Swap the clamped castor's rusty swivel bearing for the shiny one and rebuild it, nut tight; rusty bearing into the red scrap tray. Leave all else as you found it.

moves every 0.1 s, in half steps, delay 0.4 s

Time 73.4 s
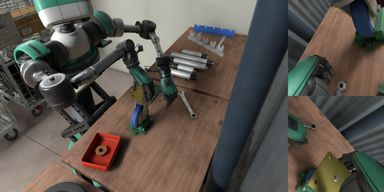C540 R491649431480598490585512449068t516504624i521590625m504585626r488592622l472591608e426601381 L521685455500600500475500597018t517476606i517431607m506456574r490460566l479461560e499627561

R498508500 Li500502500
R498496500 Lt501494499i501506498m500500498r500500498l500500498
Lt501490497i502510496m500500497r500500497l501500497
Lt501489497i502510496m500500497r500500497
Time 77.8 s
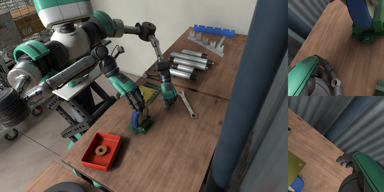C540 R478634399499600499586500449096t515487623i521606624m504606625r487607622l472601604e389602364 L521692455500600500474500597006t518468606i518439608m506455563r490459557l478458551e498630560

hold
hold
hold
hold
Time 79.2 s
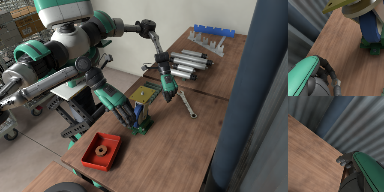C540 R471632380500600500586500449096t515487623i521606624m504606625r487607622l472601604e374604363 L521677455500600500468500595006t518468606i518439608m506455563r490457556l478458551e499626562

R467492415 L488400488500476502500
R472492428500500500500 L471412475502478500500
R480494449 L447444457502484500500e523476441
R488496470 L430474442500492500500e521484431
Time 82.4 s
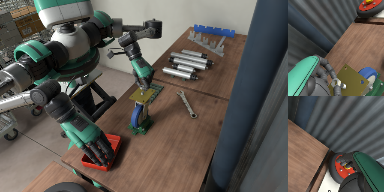C540 R457629344500600500586500449096t515487623i521606624m504606625r487607622l472601604e356606366 L492640431500600500438500579006t518468607i519439608m506455563r490457556l478458551e508613528

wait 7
L500502500
L500506502
L500510502
L500510500
L500510500
L500510500
L500512500
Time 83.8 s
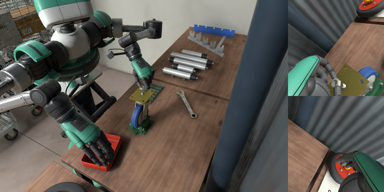C540 R457629344500600500586500449096t515487623i521606624m504606625r487607622l472601604e356606366 L492642431500600500438500579006t518468607i519439608m506455563r490457556l478458551e508614529

L498512500
L498510500
L500510500
L500508500
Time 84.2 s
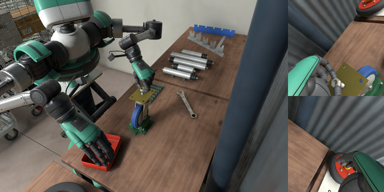C540 R457629344500600500586500449096t515487623i521606624m504606625r487607622l472601604e356606366 L492644431500600500438500579006t518468607i519439608m506455563r490457556l478458551e507615529

L500506500
L500506502
L500506502
L498504500
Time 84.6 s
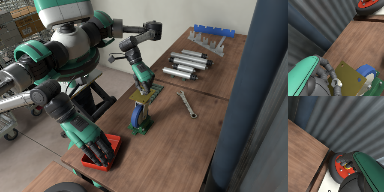C540 R457629344500600500586500449096t515487623i521606624m504606625r487607622l472601604e356606366 L492646431500600500438500579006t518468607i519439608m506455563r490457556l478458551e507616529

L500498500
L498498500
hold
hold
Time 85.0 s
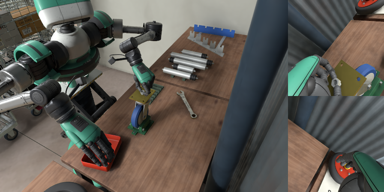C540 R457629344500600500586500449096t515487623i521606624m504606625r487607622l472601604e356606366 L492648431500600500438500579006t518468607i519439608m506455563r490457556l478458551e507617529

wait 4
L498498500500522498500
L498498500500546498500
L498498500500556500500
L498498500500552500500t501496498i501506497
L498498500500532500500t500499499i500502499
L498498500500512500500t500501500i500499500
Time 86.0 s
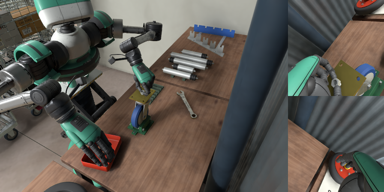C540 R457629344500600500586500449096t515487623i521606624m504606625r487607622l472601604e356606366 L492647431501600500447500585006t518468607i519439608m506455563r490457556l478458551e507618532

Lt500502500i500499500
Lt500502500i500498500
L500500500t500503500i500498499
Li500497500
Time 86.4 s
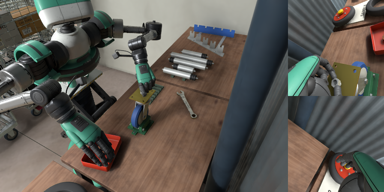C540 R457629344500600500586500449096t515487623i521606624m504606625r487607622l472601604e356606366 L492647431501600500475500597007t518469607i518439608m506455563r490457556l478458551e507618535

Lt499502500m500501504r500501502l500501501
L502500502t499500500i499499500m500500506r500502506l500502505
L506502509m500500506r500501504l500501504
L507502517m500500506r500503504l500501503
L488500512m500501505r500502504l500500502
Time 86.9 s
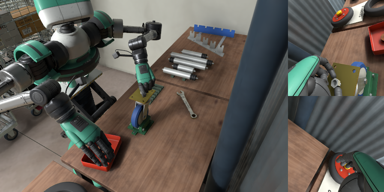C540 R457629344500600500586500449096t515487623i521606624m504606625r487607622l472601604e356606366 L492647431500600500475500597012t518472607i518435608m506455563r490457556l478458551e507618535

L467500500
L474500479l501500502
L496500466r500499501
L528500478r500499501l500500502
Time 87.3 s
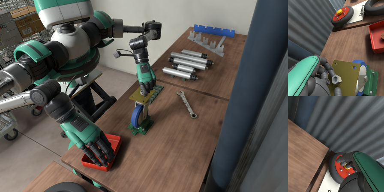C540 R457629344500600500586500449096t515487623i521606624m504606625r487607622l472601604e356606366 L492648433501600500475500597013t517472607i517432608m506456572r490461563l478460556e507619537

L545500504r500499501e501494516
L532500529l500500501e499494537
L511500539t495497498
L476502521l501501501
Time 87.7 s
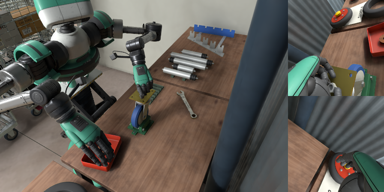C540 R457629344500600500586500449096t515487623i521606624m504606625r487607622l472601604e356606366 L490648428500600500475500597012t517472607i517434608m506457573r490460565l479460558e507619532

L455500496m500500501
L464500472
L491500463t501500501
L526498479
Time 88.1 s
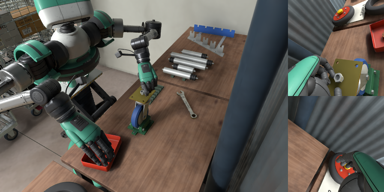C540 R457629344500600500586500449096t515487623i521606624m504606625r487607622l472601604e356606366 L493648434501600500474500597013t517472606i517432608m506457574r490460566l479461559e507618538

L546500505
L534500530t498499499
L511502539t495496498
L474502521t498498499
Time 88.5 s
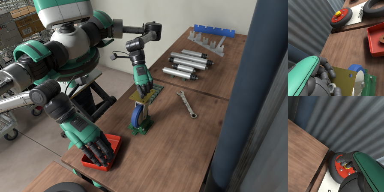C540 R457629344500600500586500449096t515487623i521606624m504606625r487607622l472601604e356606366 L490648428500600500475500597012t517473607i517434608m506457574r490460566l479461560e507619532

L455498496
L464498472e503494465
L491500463t501500500
L526500479
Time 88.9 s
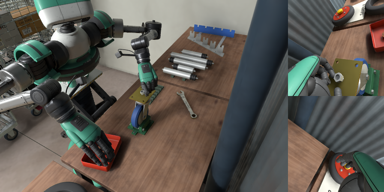C540 R457629344500600500586500449096t515487623i521606624m504606625r487607622l472601604e356606366 L494648434501600500474500597012t517472606i517434608m506457574r490460566l479461560e507619538

L545500504
L534500530t498498500
L511500539t495496499
L474502521
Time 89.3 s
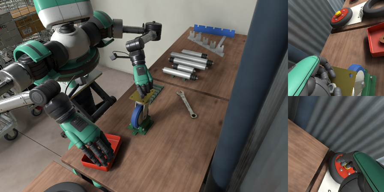C540 R457629344500600500586500449096t515487623i521606624m504606625r487607622l472601604e356606366 L490648428500600501475500597013t519474607i517434608m506457574r490460566l479461560e507618532

L455500496
L464500472t501500500
L491500463
L526498479
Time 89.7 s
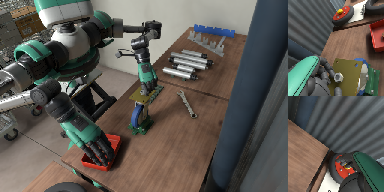C540 R457629344500600500586500449096t515487623i521606624m504606625r487607622l472601604e356606366 L494648434501600500474500597012t517472606i517434608m506457574r490460566l479461560e507619538

L546500505
L536500530t497499499
L511500539t494497499e498494543
L474502521
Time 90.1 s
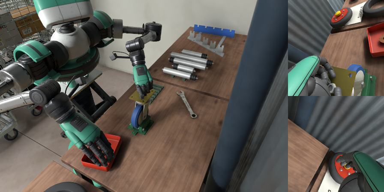C540 R457629344500600500586500449096t515487623i521606624m504606625r487607622l472601604e356606366 L490648428500600501475500597013t520473607i517434608m506457574r490460566l479461560e507619532

L455500496t500499500
L464500472t501500500
L491500463
L526498479
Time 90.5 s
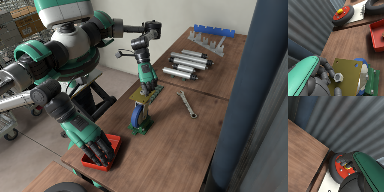C540 R457629344500600500586500449096t515487623i521606624m504606625r487607622l472601604e356606366 L493648434501600500474500597013t516472606i517432608m506457574r490460566l479461560e507618538

L546500505
L536500530
L511500539t495497499
L474502521
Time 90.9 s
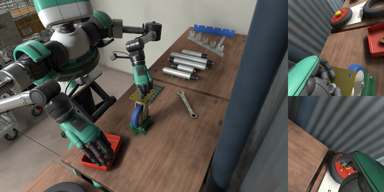C540 R457629344500600500586500449096t515487623i521606624m504606625r487607622l472601604e356606366 L489648428501600500475500597012t518472606i517434608m506457574r490460566l479461560e507619532

L455500496t500499500
L464500472
L491500463e503494461
L526498479
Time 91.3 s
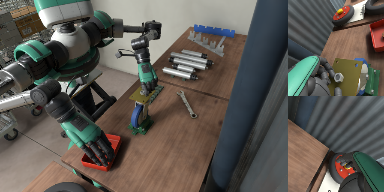C540 R457629344500600500586500449096t515487623i521606624m504606625r487607622l472601604e356606366 L493648434501600500474500597013t517472607i517432608m506457574r490460566l479461560e507619538

L545500504t500501500
L534500530
L511500539t494497498
L476502521
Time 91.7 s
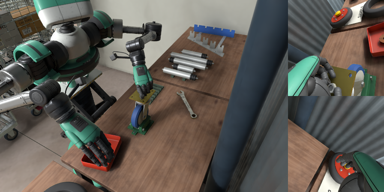C540 R457629344500600500586500449096t515487623i521606624m504606625r487607622l472601604e356606366 L490648428501600500475500597012t518472607i517434608m506457574r490460566l479461560e507619532

L456500496t500499500
L464500472
L491500463t501500500
L526500479
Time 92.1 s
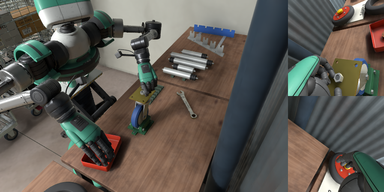C540 R457629344500600500586500449096t515487623i521606624m504606625r487607622l472601604e356606366 L493648434501600500474500597013t517472606i517432608m506457574r490460566l479461560e507619538

L546500505
L534500530
L512500541t494496499
L474502521e499494518
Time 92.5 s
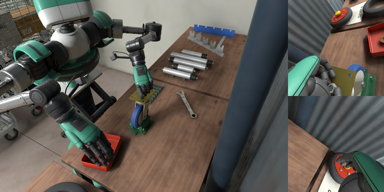C540 R457629344500600500586500449096t515487623i521606624m504606625r487607622l472601604e356606366 L490648428501600500475500597012t518472606i517434608m506457574r490460566l479461560e507619532

L455500496t499500500
L464500472
L491500463t501500500
L528498478t501500500
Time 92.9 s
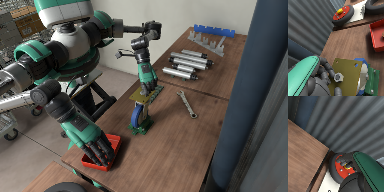C540 R458629344500600500586500449096t515487623i521606624m504606625r487607622l472601604e356606366 L493648434501600500474500597013t517472606i517432608m506457574r490460566l479461560e507619538

L546500505
L534500530
L511502539t494497499
L476502521
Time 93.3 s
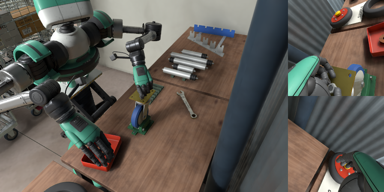C540 R457629344500600500586500449096t515487623i521606624m504606625r487607622l472601604e356606366 L489648428501600500475500597012t517472606i517434608m506457574r490460566l479461560e507619532

L456500496
L464500472
L489500463t501500500
L526498479
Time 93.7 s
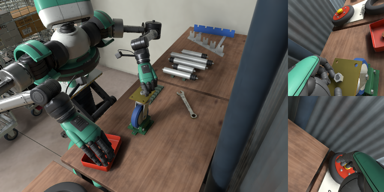C540 R457629344500600500586500449096t515487623i521606624m504606625r487607622l472601604e356606366 L494649434501600500474500597012t517472607i517433608m506457574r490460566l479461560e507619538

L545500502
L525500516
L499502516t494496498e501494518
L487502509t496496498
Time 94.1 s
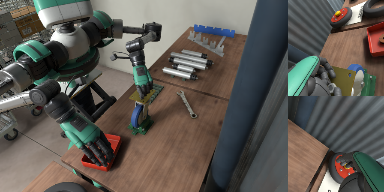C540 R457629344500600500586500449096t515487623i521606624m504606625r487607622l472601604e356606366 L490649428500600501475500597013t520473607i517434608m506457574r490460566l479461560e507619532

Lt499499499
L496498501
Lt501501501
hold
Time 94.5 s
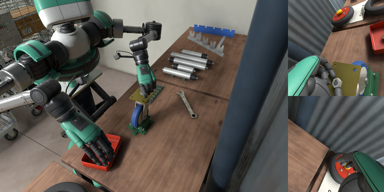C540 R457629344500600500586500449096t515487623i521606624m504606625r487607622l472601604e356606366 L492649431501600500475500597012t517472606i517434608m506457574r490460566l479461560e507619535

hold
hold
hold
hold
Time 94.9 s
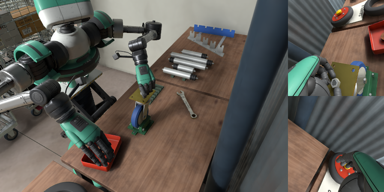C540 R457629344500600500586500449096t515487623i521606624m504606625r487607622l472601604e356606366 L492649431501600500475500597012t517472606i517434608m506457574r490460566l479461560e507619535

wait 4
L506498509
L507496517500502502500
L488496512
L467498500
L474500481
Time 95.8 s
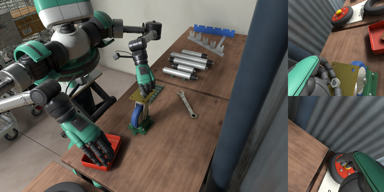C540 R457629344500600500586500449096t515487623i521606624m504606625r487607622l472601604e356606366 L492649431501600500475500597012t517472607i517434608m506457574r490460566l479461560e507619535

L498500466
L528500478
L545500504
L534500530
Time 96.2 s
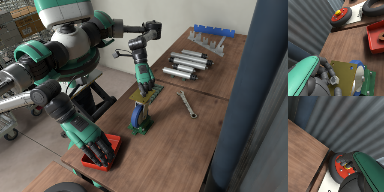C540 R457629344500600500586500449096t515487623i521606624m504606625r487607622l472601604e356606366 L490648433499600500475500597013t517472607i517431609m506457574r490460566l479461560e507619536

L512502541t494497498
L476502521t497498499
L456500494t499499500
L462500471
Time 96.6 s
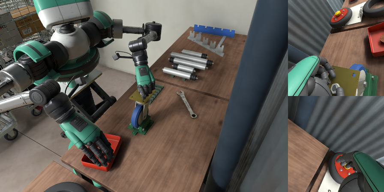C540 R456629344500600500586500449096t515487623i521606624m504606625r487607622l472601604e356606366 L493648430500600501476499597014t522475608i517434608m506457574r490460566l479461560e507619536

L491500463t501500500
L527498481e502492487
L546500505
L536500530
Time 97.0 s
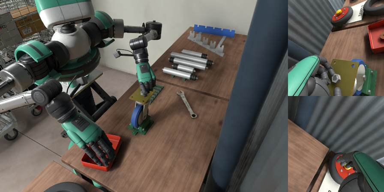C540 R458629344500600500586500449096t515487623i521606624m504606625r487607622l472601604e356606366 L489649432499600500475500597013t517472607i517432608m506457574r490460566l479461560e507619534

L511500539t495496499
L474502521
L455500496t499500500
L462500473
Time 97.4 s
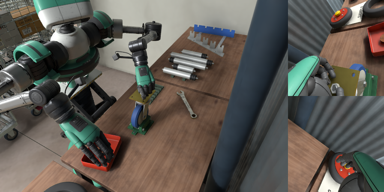C540 R456629344500600500586500449096t515487623i521606624m504606625r487607622l472601604e356606366 L494648430500600501476499597015t521475607i517434608m506457574r490460566l479461560e507619536

L491500463
L526498479
L545500504
L536500530t498499499
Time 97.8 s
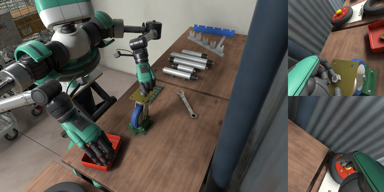C540 R457629344500600500586500449096t515487623i521606624m504606625r487607622l472601604e356606366 L489649432499600500475500597013t517472607i517432608m506457574r490460566l479461560e507619535

L514502540t494497498
L476502521
L457498498t500499500
L471500485t501500500e503494481
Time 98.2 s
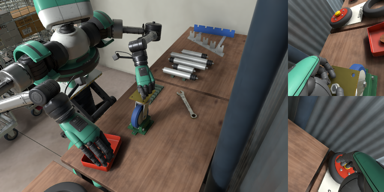C540 R456629344500600500586500449096t515487623i521606624m504606625r487607622l472601604e356606366 L492648429499600501476499597014t522475608i517434608m506457574r490460566l479461560e507619533

L503500485
L515498491i500503499
Li500501500
hold
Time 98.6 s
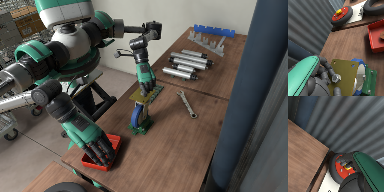C540 R458629344500600500586500449096t515487623i521606624m504606625r487607622l472601604e356606366 L490649433499600500475500597013t517472606i517431609m506457574r490460566l479461560e507619536

Li500499500
hold
hold
hold
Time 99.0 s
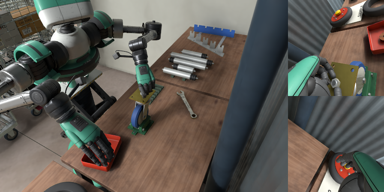C540 R457629344500600500586500449096t515487623i521606624m504606625r487607622l472601604e356606366 L492649431500600500476499597011t518472606i517435608m506457574r490460566l479461560e507619535

hold
hold
hold
hold
hold
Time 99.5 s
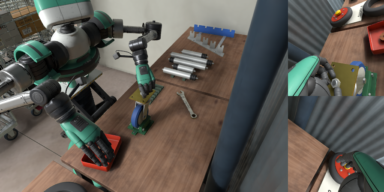C540 R457629344500600500586500449096t515487623i521606624m504606625r487607622l472601604e356606366 L492649431500600500476500597012t518472606i517434608m506457574r490460566l479461560e507619535

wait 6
L500498500
L500488500
L500476502500498500500t500503500i500498500
L505462503500494500500
L509452506500486500500
L520460510500472500500
L529476515500458500500
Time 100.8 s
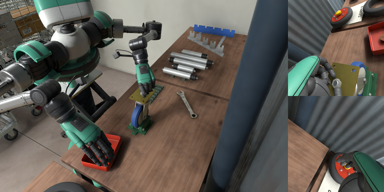C540 R457629344500600500586500449096t515487623i521606624m504606625r487607622l472601604e356606366 L492646431500600500475500597013t518473606i517433608m506457574r490460566l479461560e507618535

L536488518500450498500
L536494520500448498500
L536496520500448500500e500484498
L536496520500448500500
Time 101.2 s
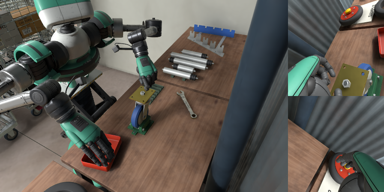C540 R457629344500600500586500449096t515487623i521606624m504606625r487607622l472601604e356606366 L495639433499600500461500592016t518475606i517432608m506457574r490460566l479461560e508615535

L538496519502446500500
L536498520502446500500
L536496518500448498500
L536496520500448498500
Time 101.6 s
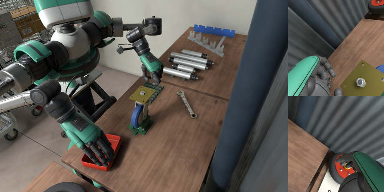C540 R457628344500600500586500449096t515487623i521606624m504606625r487607622l472601604e356606366 L504637437500600499426500567016t518475606i517432608m506457574r490460566l479461560e508611535

L539498521502448500500e501482482
L539500521502448500500e499464486
L545504522502448500500e498456492
L552512527500448500500e497460496
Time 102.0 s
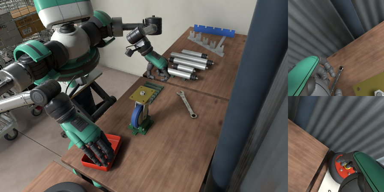C540 R457629344500600500586500449096t515487623i521606624m504606625r487607622l472601604e356606366 L512637442500600499405500533016t518475606i517432608m506457574r490460566l479461560e508610531

L563532533500456500500e499482506
L572546537500468500500e501504516
L575560539500484500500e501520528
L570568537e500526535
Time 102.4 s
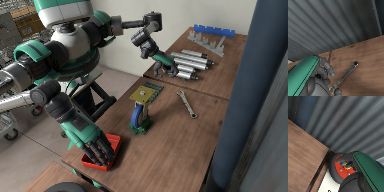C540 R457629344500600500586500449096t515487623i521606624m504606625r487607622l472601604e356606366 L520638446500600500400500499016t518475606i517432608m506457574r490460566l479461560e508604529

L564574537
L559578531500500498500
L545576524
L532576516
